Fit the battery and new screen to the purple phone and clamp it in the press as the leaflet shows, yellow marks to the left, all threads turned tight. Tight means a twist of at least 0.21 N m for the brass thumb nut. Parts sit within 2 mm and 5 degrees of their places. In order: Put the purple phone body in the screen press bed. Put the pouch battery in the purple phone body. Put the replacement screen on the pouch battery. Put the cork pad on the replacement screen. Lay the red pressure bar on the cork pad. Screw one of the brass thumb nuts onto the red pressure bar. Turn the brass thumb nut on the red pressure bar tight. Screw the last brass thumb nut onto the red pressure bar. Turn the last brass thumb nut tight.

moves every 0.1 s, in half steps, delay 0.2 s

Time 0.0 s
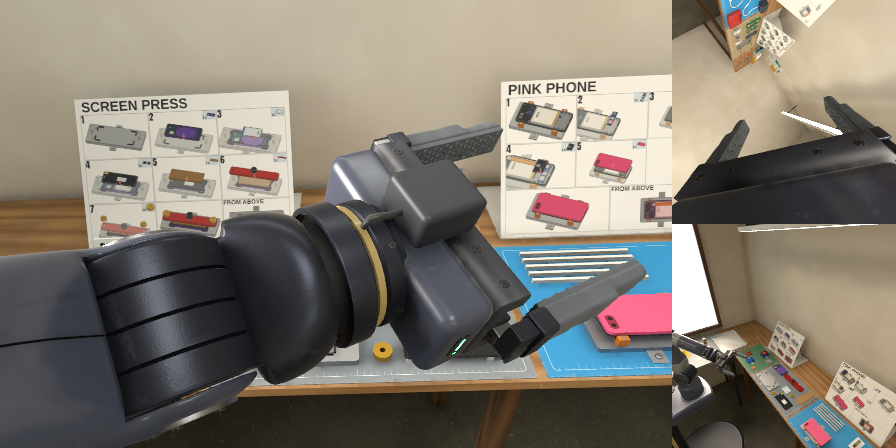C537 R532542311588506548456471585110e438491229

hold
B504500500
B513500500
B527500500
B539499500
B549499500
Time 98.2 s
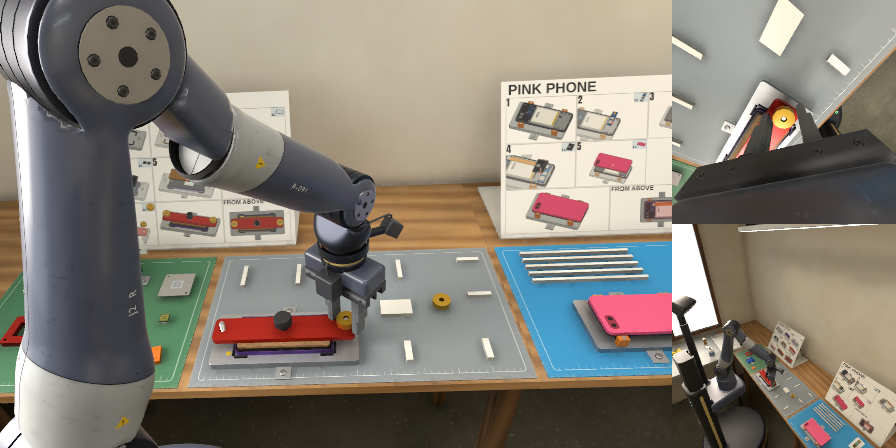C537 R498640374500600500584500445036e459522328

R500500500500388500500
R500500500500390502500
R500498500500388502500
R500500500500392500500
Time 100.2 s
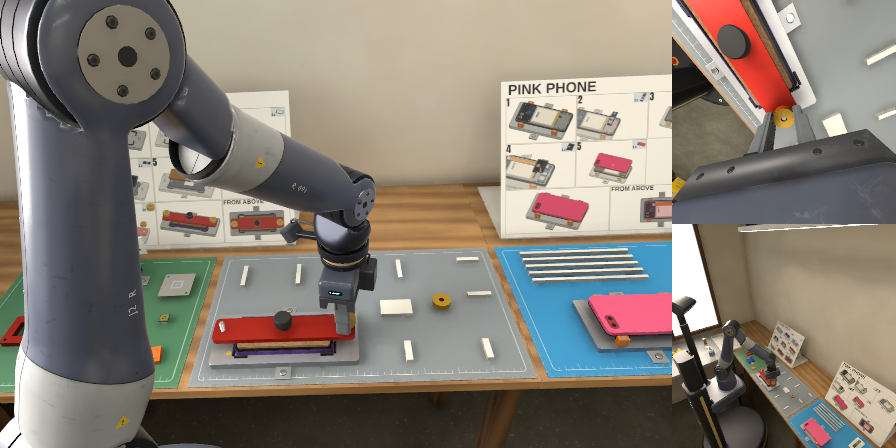C537 R498640374500600500531500595027e459522328

R500500498500610500500
R500500498500612498500
R500500498500612498500
R500500498500612500500
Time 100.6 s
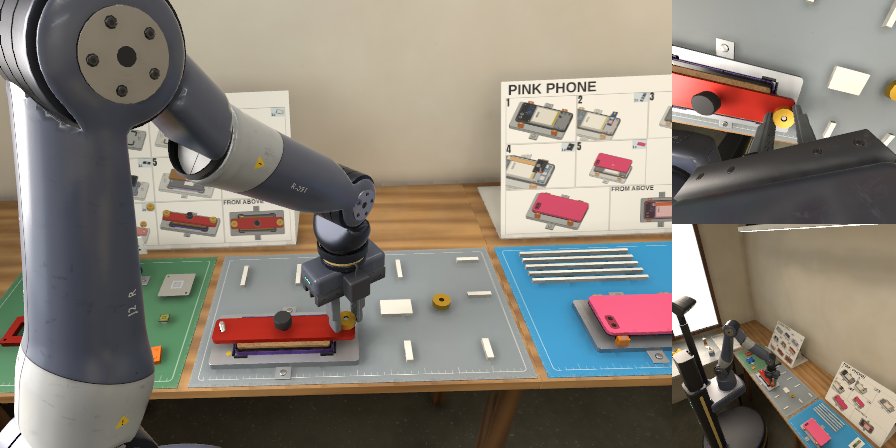C537 R498640374500600500591500541027e459522328

R500500498500612500500
R500500498500612500500
R500500498500612500500
R500500498500614498500
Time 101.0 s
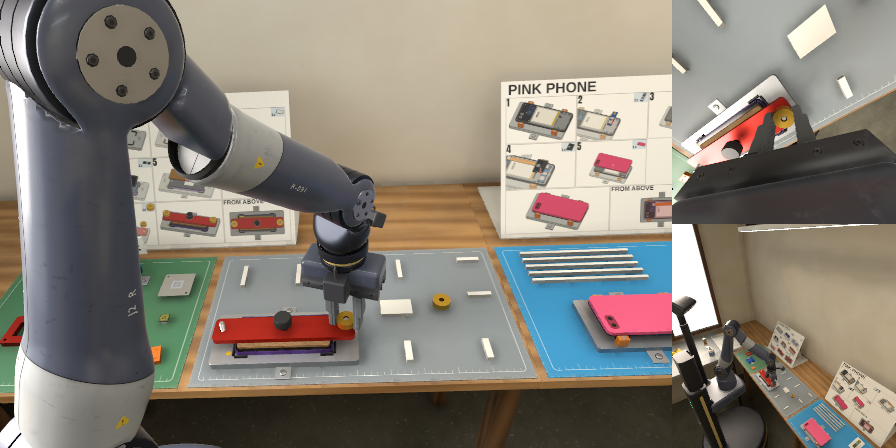C537 R498640374500600500591500459027e459522328

R500500498500610498500
R500500498500610500500
R500500498500612500500
R500500498500612500500
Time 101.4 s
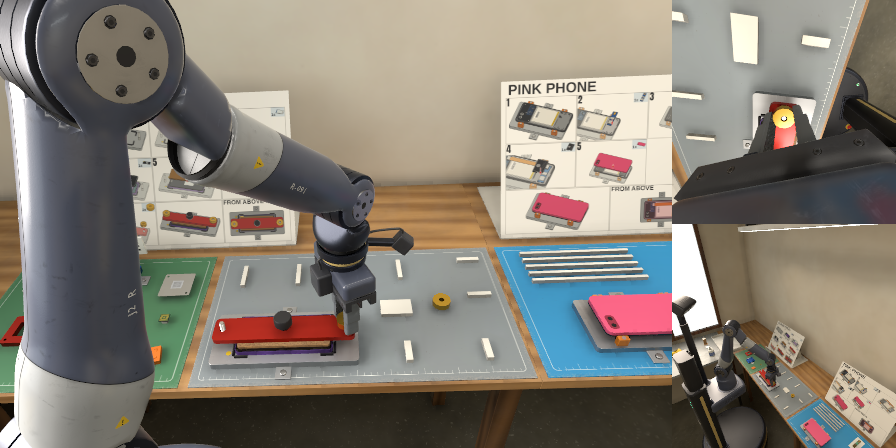C537 R498640374500600501531500405027e459522328

R500500498500612500500
R500500498500612500500
R500500498498612498500
R500500498498612498500
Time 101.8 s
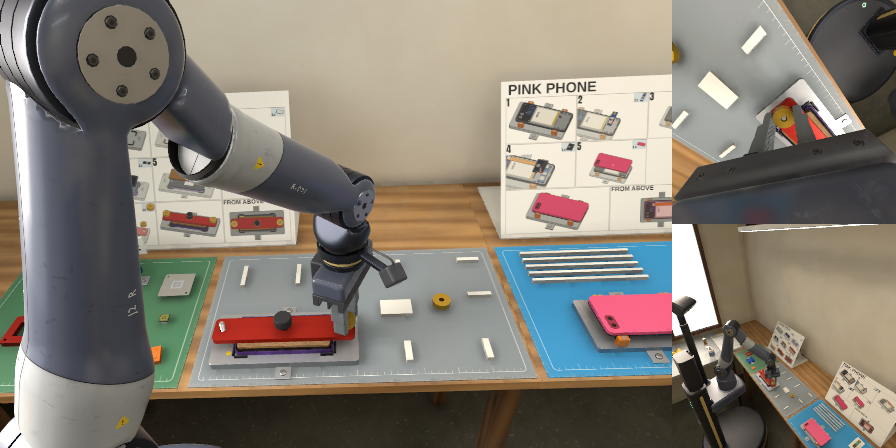C537 R498640374500600501450500413027e459522328

R500500498500610500500
R500500498500612500500
R500500498500612498500
R500500498500602498500
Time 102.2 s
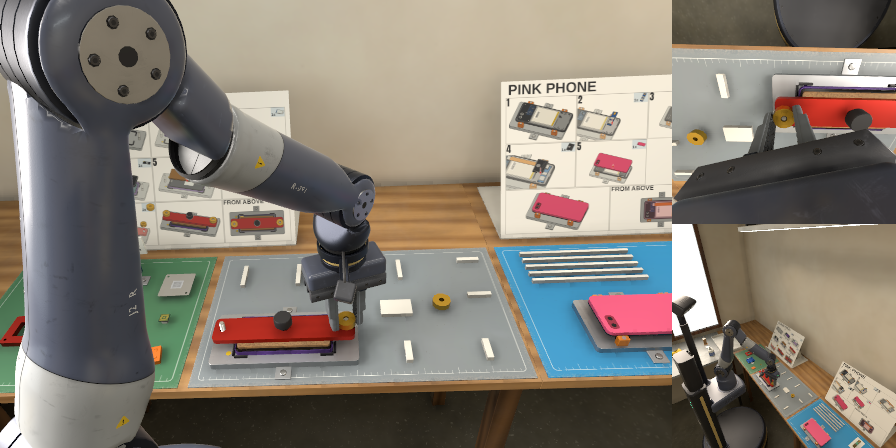C537 R498640374500600500405500468027e460522328

R500500498500566498500
hold
hold
R500498498500500500500
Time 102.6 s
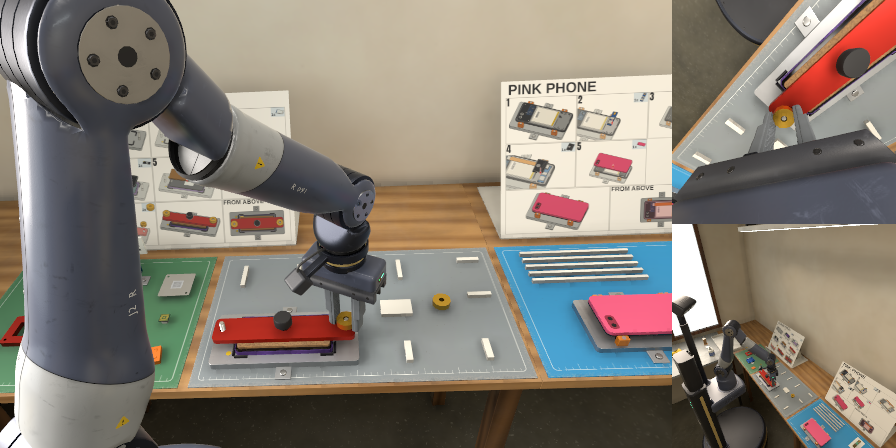C537 R498640374500600500411500546027e459522328

hold
hold
R500500498500496500510
R500500498500486500509
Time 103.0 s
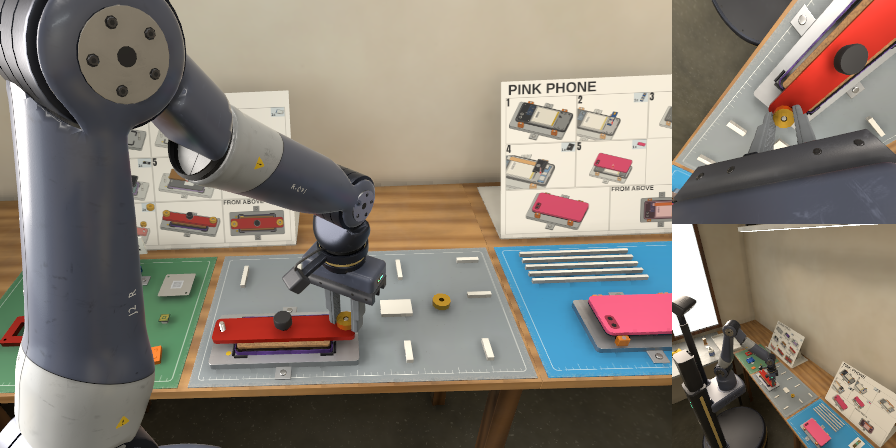C537 R498640374500600501412500548027e459522328

R500500500500450500500
R500500500500414500500
R500500500500396500500
R500498500500394500500
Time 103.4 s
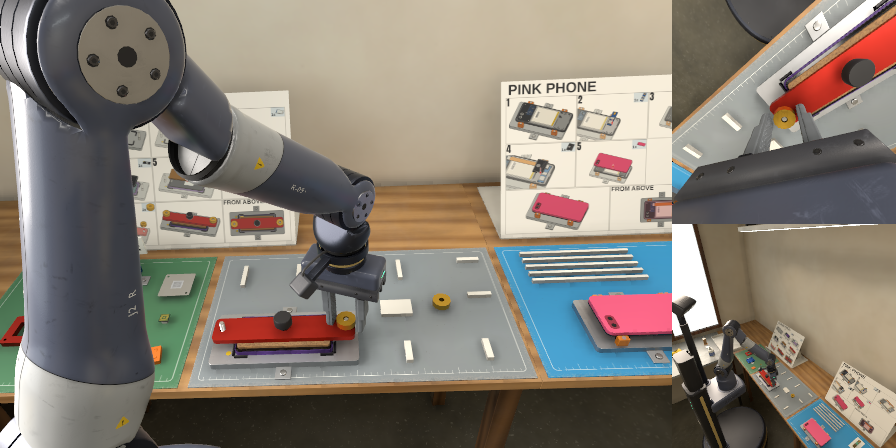C537 R498641374500600500403500524036e459522328

R500498500500396500500
R500500500500396502500
R498500500500396502500
R500500500500396500500
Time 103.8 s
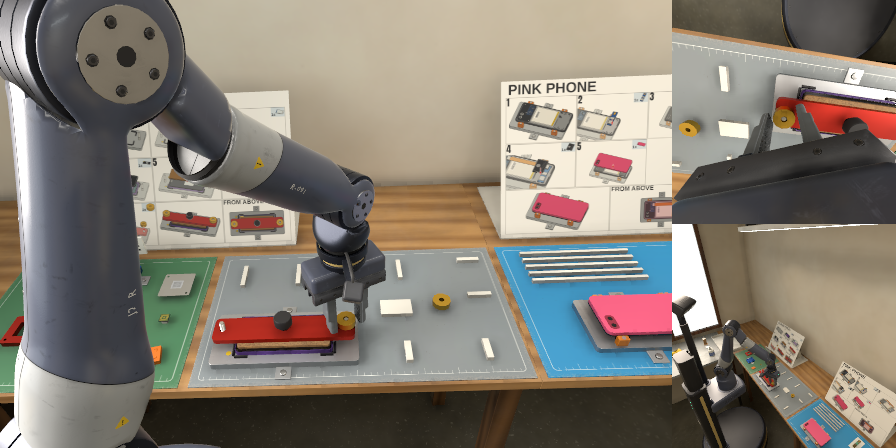C537 R498640374500600500415500448036e459522328

R500498500500394500500
R500498500500396500500
R500500500500398500500
R500500498500394500500
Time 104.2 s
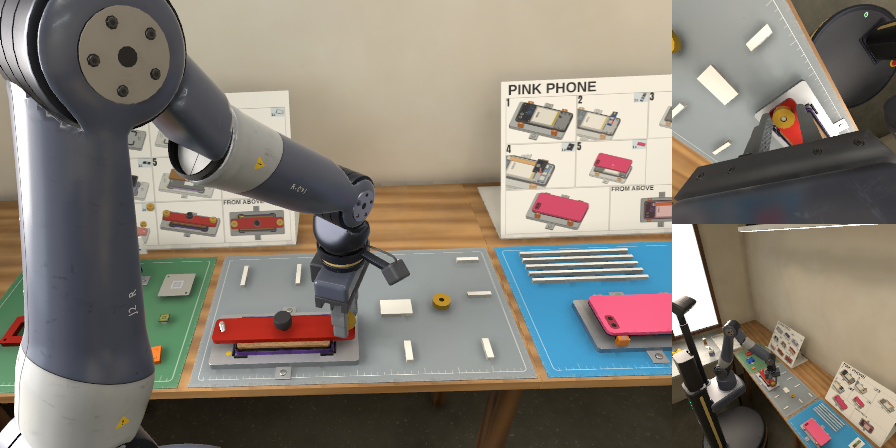C537 R498640374500600500476500403036e459522328

R500500498500396502500
R500498500500394502500
R500498500500396500500
R498500500500396500500
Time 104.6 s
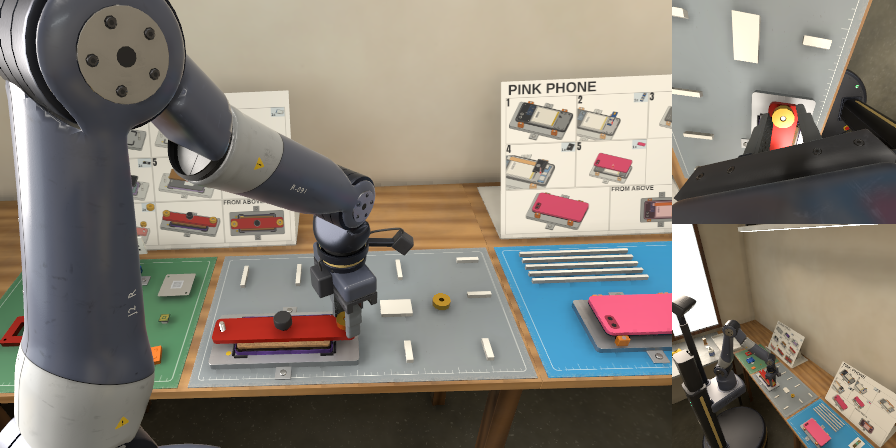C537 R498640374500600501552501415036e459522328

R498500500500396500500
R500500500500396500497
R500498498500394500500
R500500498500400500493
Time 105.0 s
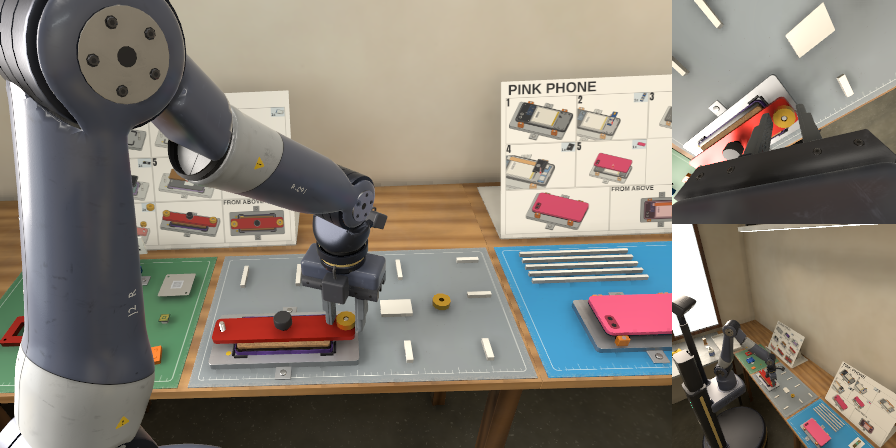C537 R498640374500600501597500476036e459522328

R500500500500436500500
R500500500498480500493
R500498500500534500500
R498498500500578500500
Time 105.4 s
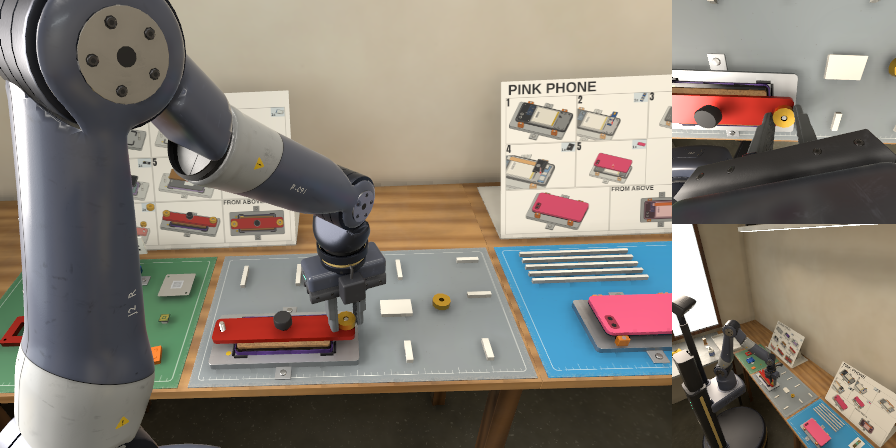C537 R498640374500600500594500534027e459522328

R500498500500598500500
R500498500500598500493
R500498500500600498504
R500498500500600498500
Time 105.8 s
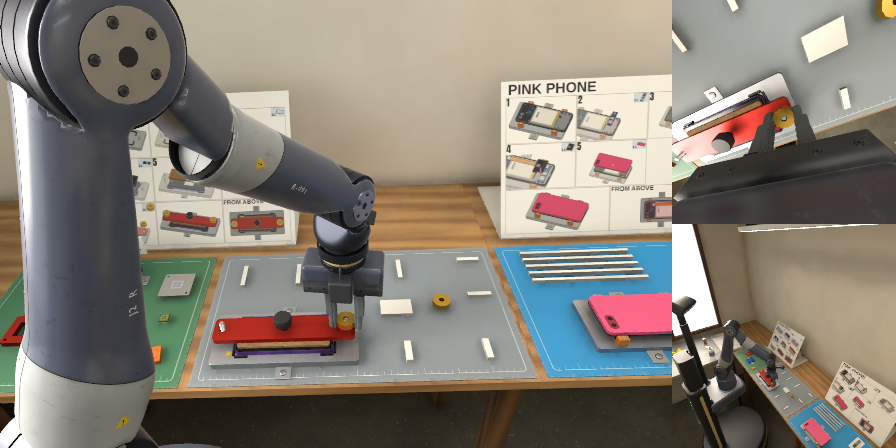C537 R498640374500600500598500478027e460522328

R500500500500600498500
R500500500500600498500
R500500498500600498500
R500498498500598498500
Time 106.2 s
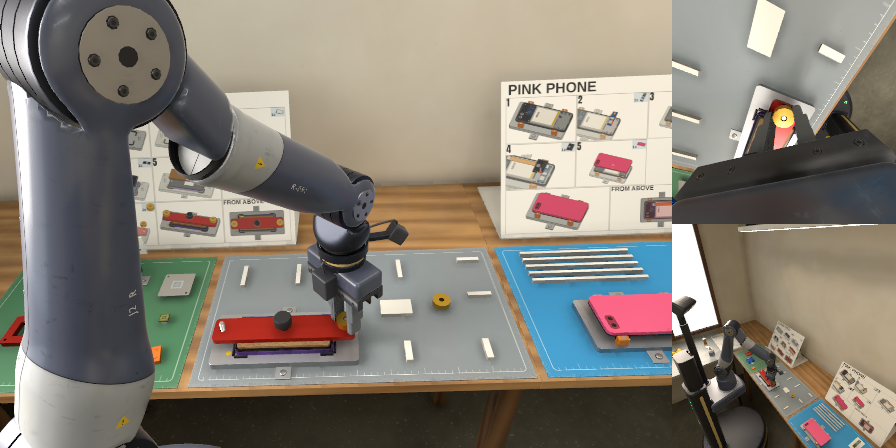C537 R498640374500600500557500418027e460522328

R500498498500598500500
R500500498500598500500
R500500498500598498500
R500500498500594498500
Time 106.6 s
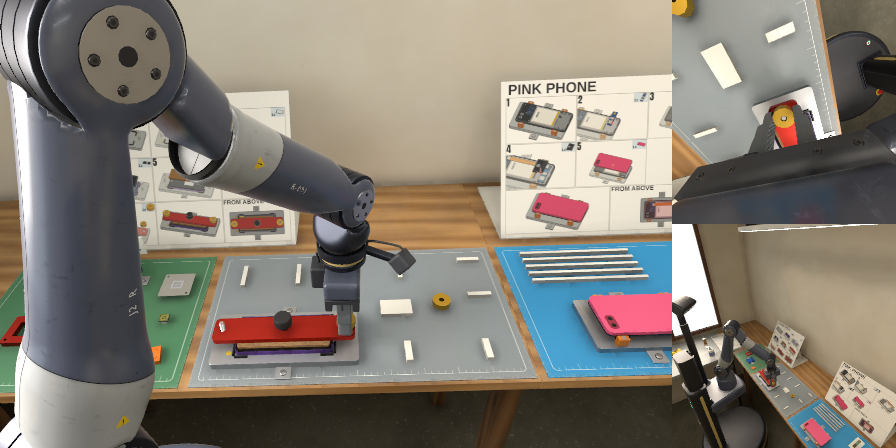C537 R498640374500600500495500400027e459522328

R500498498500560500500
R500498498500520500500
hold
hold
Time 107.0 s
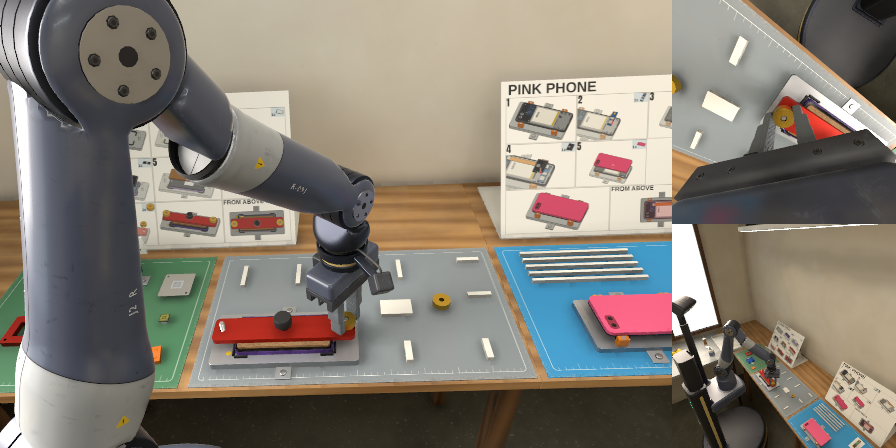C537 R498641374500600500437500422027e459522328

R500498498500496500515
R500498498500486500500
R500498498500450500500
R502492500500418500500
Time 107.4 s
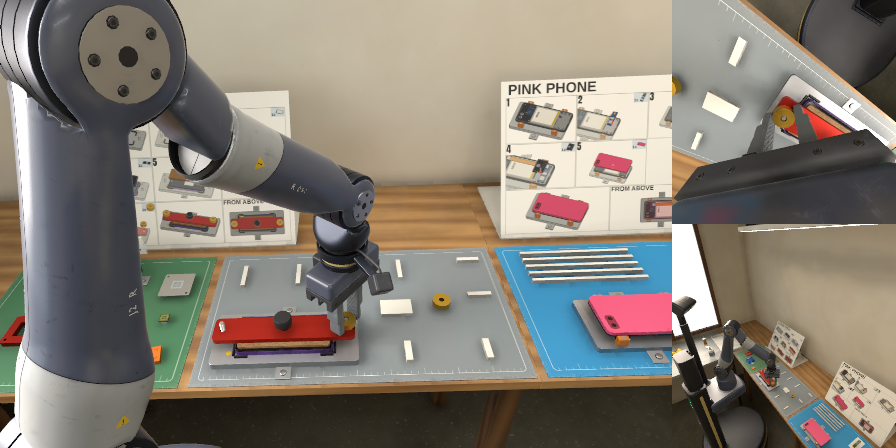C537 R498640374500600500438500421034e459522328

R507468503500432500500
R517446508500464500500
R549448519500476500500
R582464532500474500500
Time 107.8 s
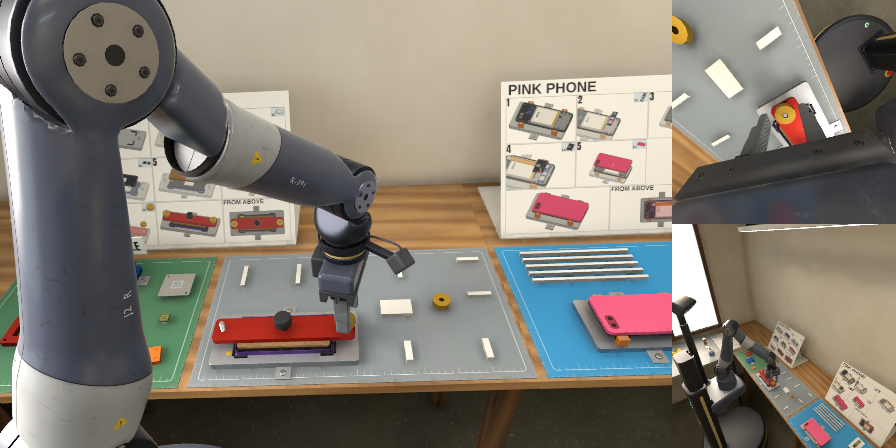C537 R499636374500600500479500402042e458521327

R599484542498474500500
R601496544498474500500
R601506544500472500500
R597514540502472500500
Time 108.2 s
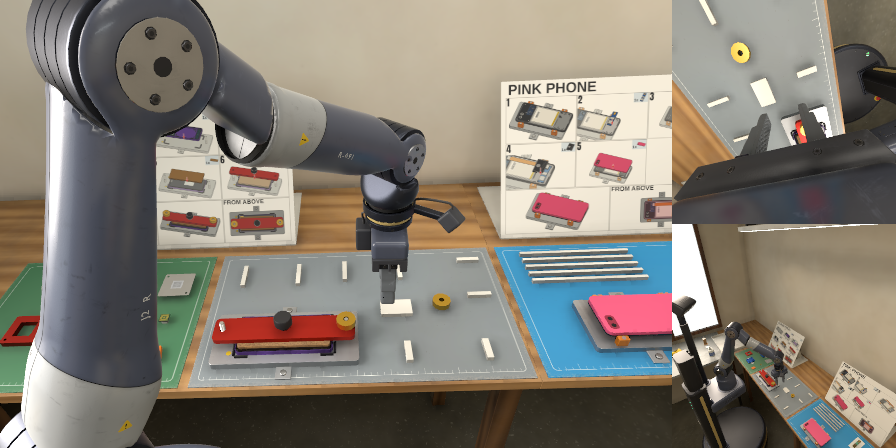C537 R517629382500600500498500400042e465524330

R578538533500474500500
R550560521500478500500
R522556509502484498500
R504540501502490498500
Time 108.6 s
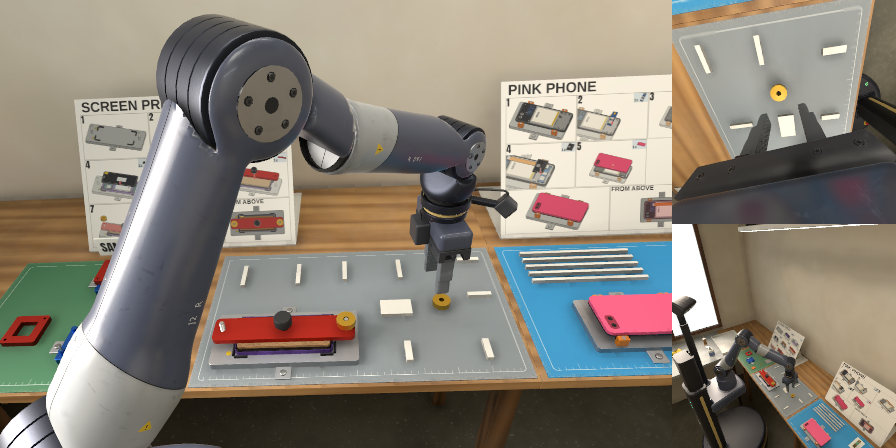C537 R535635389499600499518500402042e479534339

R498520498
R498506500500498500500
hold
hold
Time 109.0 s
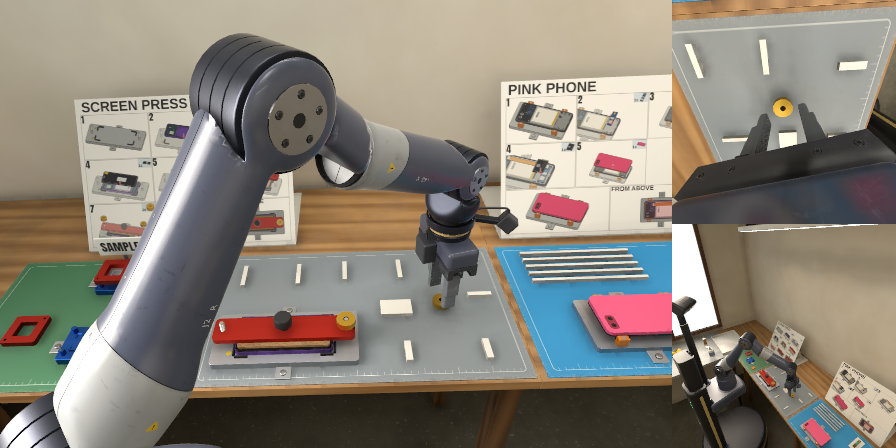C537 R537643390500600500525500403042e484539343

hold
R500498498
hold
R497498496
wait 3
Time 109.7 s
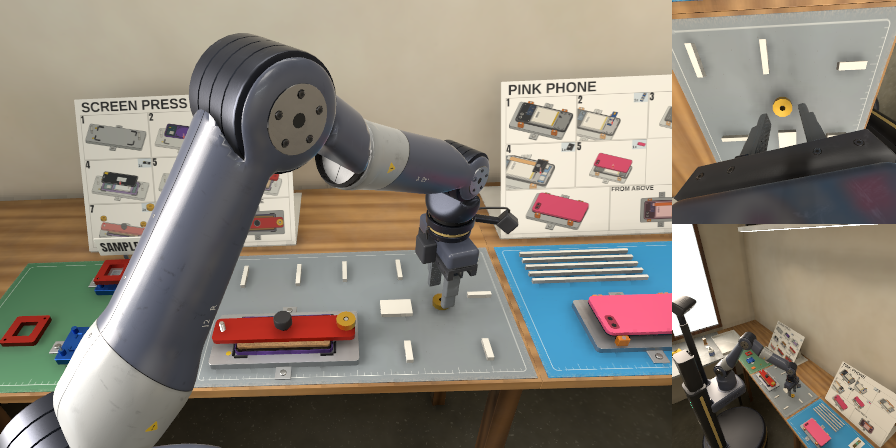C537 R537643390500600500525500403042e484539342

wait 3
R502514502
R505528503
R504530501
R502524500
R500512500
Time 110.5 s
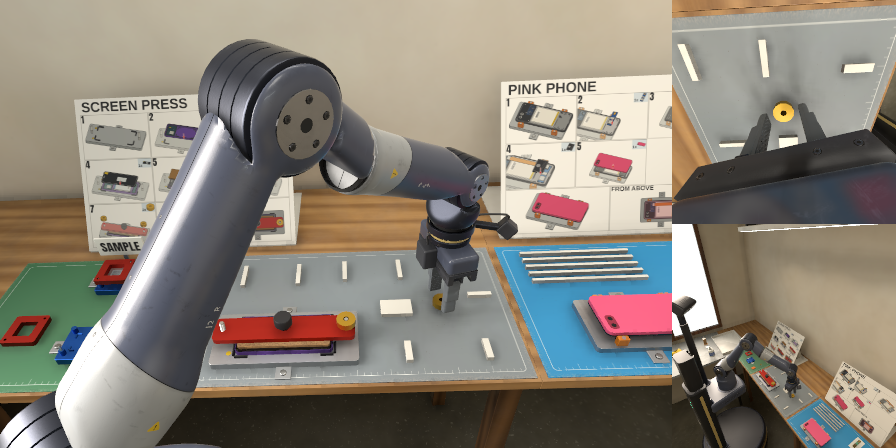C537 R538647390500600500525500403042e485540344

hold
hold
R498500498500500500493
hold
hold
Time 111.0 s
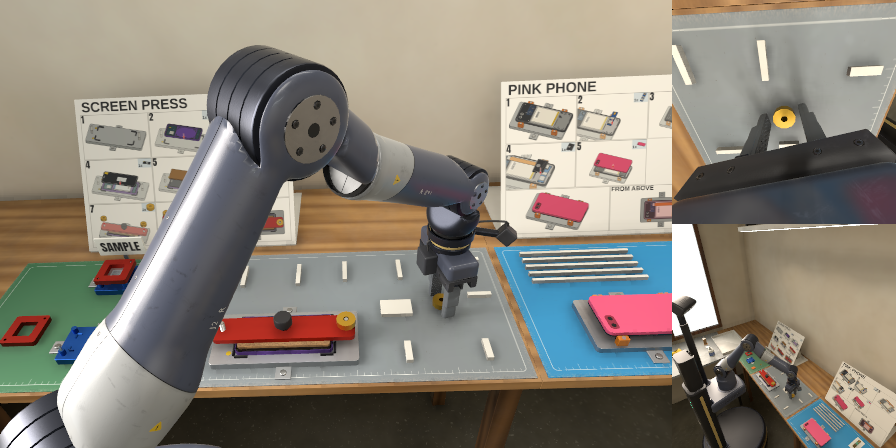C537 R538649391500600500525500403042e486542345

R500498500500500500493
hold
R500498500500500498493
R498498498
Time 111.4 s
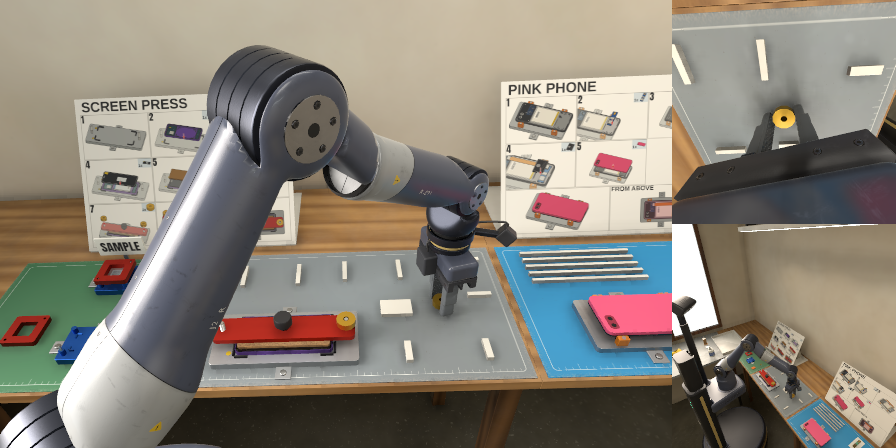C537 R538649390500600500525500403029e486542345

hold
hold
hold
R500472500500494500500
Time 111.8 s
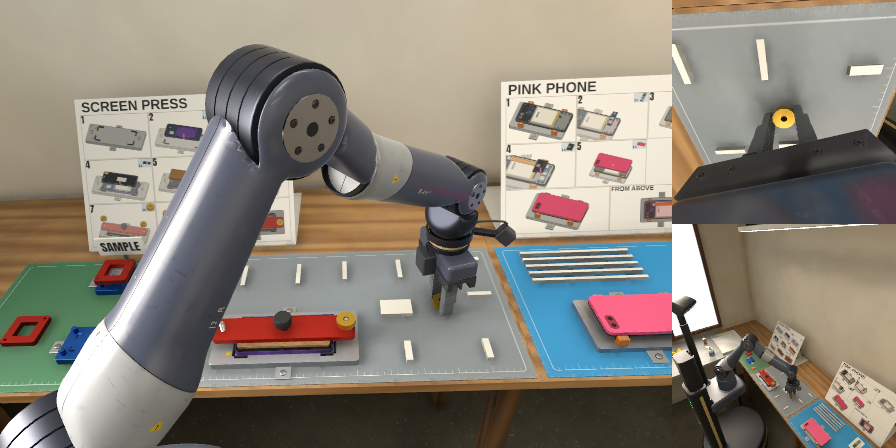C537 R538649390500600500525500403029e486542345

R500442500500484500500
R492420497500474502500
R481416495500466502500
R456430490500462500500
R429454486500462500500
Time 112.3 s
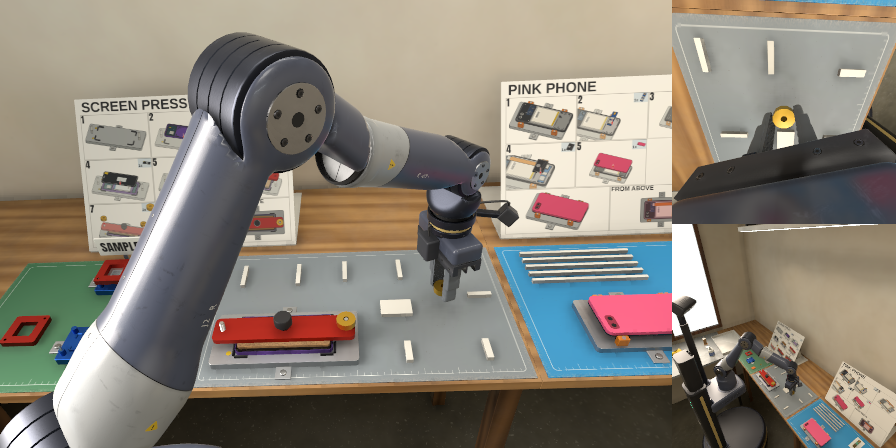C537 R537639390500600500536500407029e482538342

R413476483500462500500
R410492481500462500500
R406498482500462502500
R406500482500462502500
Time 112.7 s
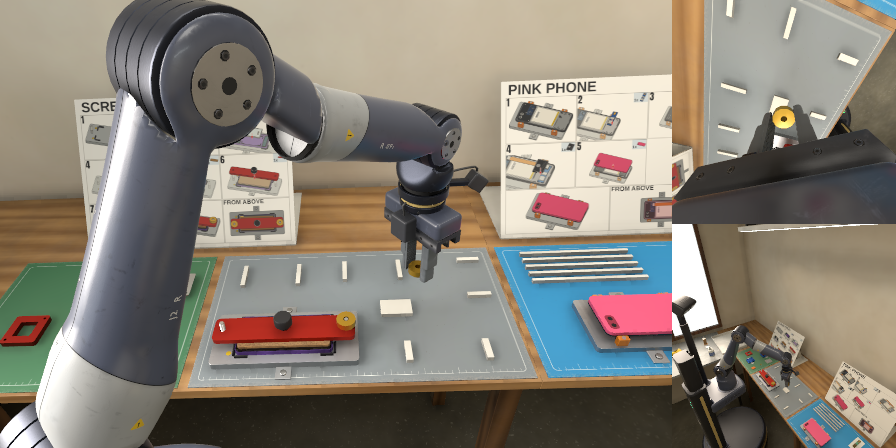C537 R524628388501600500561500421029e471528335

R406500482500462500500
R406498482500462500500
R406498480498462502500
R408500479498460502500
